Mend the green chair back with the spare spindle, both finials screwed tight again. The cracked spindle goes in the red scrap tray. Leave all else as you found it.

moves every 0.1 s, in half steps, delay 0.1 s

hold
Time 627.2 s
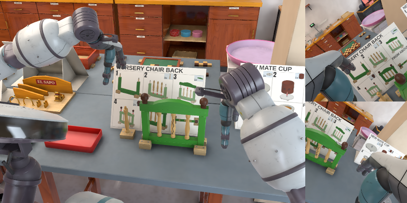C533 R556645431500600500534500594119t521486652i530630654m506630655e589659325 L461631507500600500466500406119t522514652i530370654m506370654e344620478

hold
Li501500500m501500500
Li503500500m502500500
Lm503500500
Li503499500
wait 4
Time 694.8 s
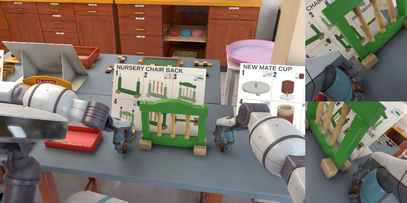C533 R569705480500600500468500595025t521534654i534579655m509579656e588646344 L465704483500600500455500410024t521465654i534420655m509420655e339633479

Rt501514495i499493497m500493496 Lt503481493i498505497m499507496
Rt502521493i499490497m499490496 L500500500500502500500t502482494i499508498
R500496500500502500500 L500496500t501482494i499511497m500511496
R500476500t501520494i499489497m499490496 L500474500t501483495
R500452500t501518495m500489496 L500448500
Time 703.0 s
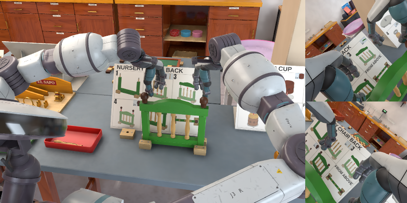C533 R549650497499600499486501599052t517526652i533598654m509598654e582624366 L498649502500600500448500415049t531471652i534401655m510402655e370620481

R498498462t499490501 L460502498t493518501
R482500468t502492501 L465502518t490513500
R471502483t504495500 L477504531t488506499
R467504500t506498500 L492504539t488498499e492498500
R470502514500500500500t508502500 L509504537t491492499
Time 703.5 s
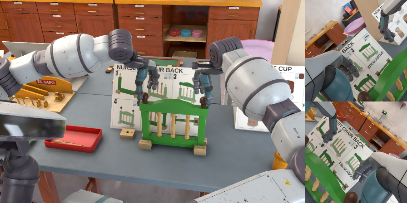C533 R544650491500600500485500599068t515510653i533598654m509598654e584626361 L491649505500600500448500415074t520496653i534401655m510402655e364621481

R477502526t507506500e490492525 L526502528t496488500
R488498535t506510501 L533500513t501488500
R502500538t502515500 L534500496t506488501
R518502535t498517500 L532502482t509491501
R533502521t494514499 L523502469t512495501
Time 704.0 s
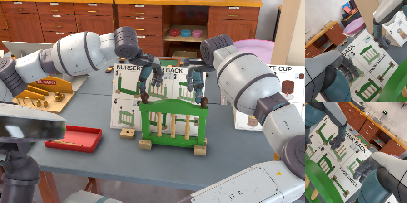C533 R541650498500600500485500599062t530516653i533598654m509598654e581625368 L497649509500600500447500415056t510478652i534401655m510402655e370621481

R541502503t491509499 L510502461t514500501
R538500485t492502500 L495502459t513507502
R527500473t492497500 L479502465t509514502
R513500464t494491501 L466504480t504519503e467500500
R496500463t497487501e510498464 L460504498t497522502e466496498
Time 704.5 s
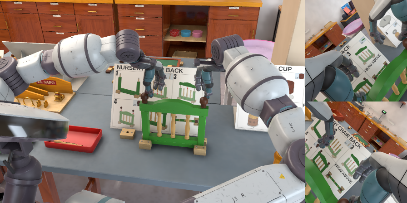C533 R549650495500600500485500599047t517531651i533598654m509598654e583626364 L496649501500600500448500415051t534472652i534401655m510402655e368620481

R480500469t501485502 L465502518t493519501
R468498483t505488502 L476500530t487512500
R463502498t508493501 L491502538t486502500
R468502515t509498501 L509504537t488494500
R477504529t509503500 L527504530t492488500
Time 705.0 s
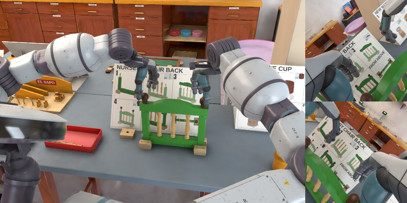C533 R542650491500600500485500599070t519508653i533598654m509598654e583625362 L492649507500600500448500415077t520499653i534401655m510402655e365621481

R491504538t506508500 L535504514t497484500
R505502538t502512500 L537504496t504482500
R521502532t498513500 L532504482t509484501
R533502519t494512500 L521504467t513490501
R540502502t490508499 L509504459t516496502e501492499
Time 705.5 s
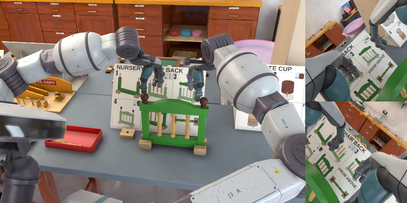C533 R543650500500600500486500599057t531520653i533598654m509598654e581625369 L498649507500600500447500415050t512472651i534401655m510402655e371621481

R539502484t488503499 L495504459t515505502
R530502470t490497500 L479502468t510513502
R512502462t492491501e510500464 L467502481t505519502
R493500463t497487501 L463502498t498523502
R479498471t501487501 L465504515t492523502
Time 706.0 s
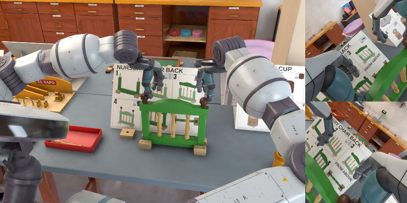C533 R549650493500600500485500599054t514524652i533598654m509598654e584626362 L495649501500600500448500415052t537474652i534401655m510402655e367620481

R470500484t505489501 L474506531t491519501
R464502502t507493501 L489508542t489510501
R468504518t507498501 L509508540t488499500
R479504530t507504500 L527508530t487490500
R494504538t505509500 L535510514t489484500
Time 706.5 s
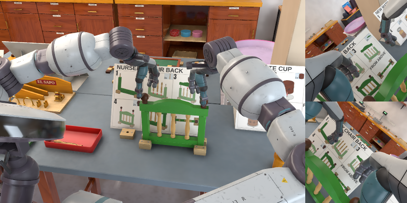C533 R541650493500600500485500599072t522506653i533598654m509598654e583625364 L493648508500600499448499415079t518500653i534401655m510402655e367621481

R509504540t502512500 L538510498t497481500
R524506532t498513500e493494519 L532510482t504481501e521494500
R535504517t493511500 L521508470t511484501
R541504501t490508499 L514508455t516489502
R539502484t488502499 L513508445t518495502
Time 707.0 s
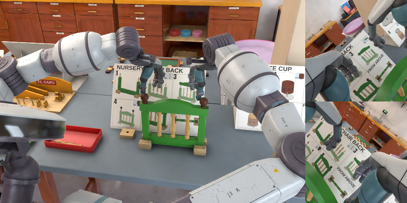C533 R544650499500600500485500599053t527525653i533598654m509598654e581625368 L497649506499600500447499415049t504471650i534401655m510402655e371620481

R538502471t490497500 L496510442t519504503
R537502461t492491501 L457512447t519517505e452506500
R518500449t497488501e515506454 L437512463t516527505e436502498
R478500437t502493501e515504446 L452510476t513542508e460502498
R459496440t504497500e512498454 Lt506557510e484506501
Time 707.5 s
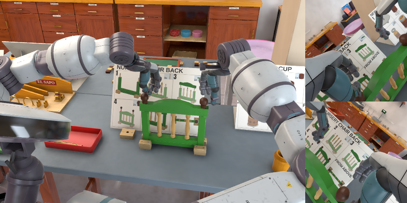C533 R550651489500600500485500599059t517519653i533598654m509598654e585627357 L492649498501600501447501415025t537446645i534401655m510402655e363619481

R474500462 Lt498561507
Lt489513500
Rt501500500 Lt488491500
Lt489482500
L500500497t495488500
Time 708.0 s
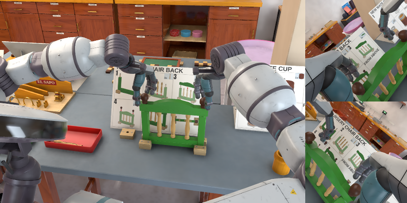C533 R546652485500600500485500599060t521518653i533598654m509598654e586627354 L490651496500600500448500415069t525491653i534401655m510402655e362621481

hold
R499496496 Lt499498500
R500498497
hold
hold
